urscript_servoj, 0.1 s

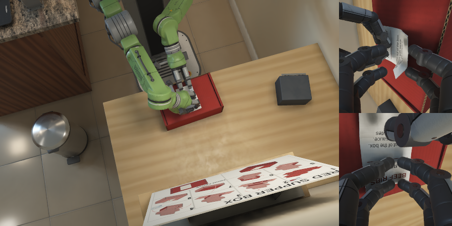R joints -9 13 67 16 65 -114 -47, 582 -1 99, -4 46 -88, -9 88 47, 3, tips 19 -8 146, 18 11 147, -18 10 147, -18 -9 146. L joints -42 -39 68 78 -10 -82 66, 505 -4 119, 77 1 -64, -64 0 -77, 28, tips 18 24 146, 18 -20 144, -18 -20 144, -18 23 145. Torso joints 761. Base. Camera 948 -125 1253, -30 2 -95, 31 95 -8
servoj([-0.1575, 0.2298, 1.1662, 0.2708, 1.1354, -1.9825, -0.8256]) # right
rq_move(249) # right
set_thumb([0.019, -0.008, 0.146]) # right
set_index([0.018, 0.011, 0.147]) # right
set_middle([-0.018, 0.010, 0.147]) # right
set_ring([-0.018, -0.009, 0.146]) # right
servoj([-0.7256, -0.6825, 1.1809, 1.3682, -0.1811, -1.4301, 1.1601]) # left
rq_move(198) # left
set_thumb([0.018, 0.024, 0.146]) # left
set_index([0.018, -0.020, 0.144]) # left
set_middle([-0.018, -0.020, 0.144]) # left
set_ring([-0.018, 0.023, 0.145]) # left
set_torso([0.761])
set_base([0.000, 0.000, 0.0000])

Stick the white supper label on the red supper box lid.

servoj([-0.1602, 0.2305, 1.1360, 0.2692, 1.1269, -1.9631, -0.8422]) # right
rq_move(220) # right
set_thumb([0.020, -0.023, 0.151]) # right
set_index([0.018, 0.010, 0.147]) # right
set_ring([-0.018, -0.026, 0.151]) # right
servoj([-0.7409, -0.7027, 1.1933, 1.3851, -0.1718, -1.4563, 1.1769]) # left
rq_move(211) # left
set_thumb([0.018, 0.020, 0.145]) # left
set_index([0.018, -0.017, 0.145]) # left
set_middle([-0.018, -0.018, 0.145]) # left
set_ring([-0.018, 0.020, 0.145]) # left
set_base([0.000, 0.000, 0.0002])
